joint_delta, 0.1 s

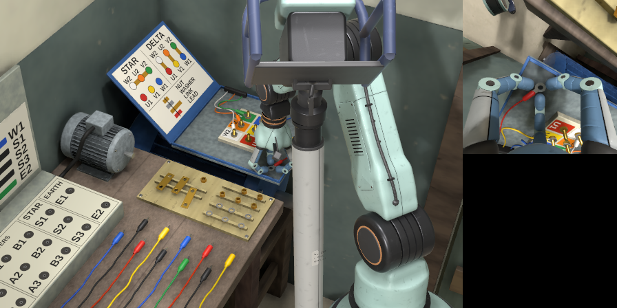R joints -6 22 111 0 40 -36, 417 48 2, -5 1 -100, 75 66 -3, 22, tips 0 -19 133, 17 9 132, -17 10 133. Torso joints 166. Base. Camera -847 685 1344, 68 -28 -67, -37 -93 2

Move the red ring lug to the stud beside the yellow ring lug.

R500501501500498500493t500506500i496498500m504498500
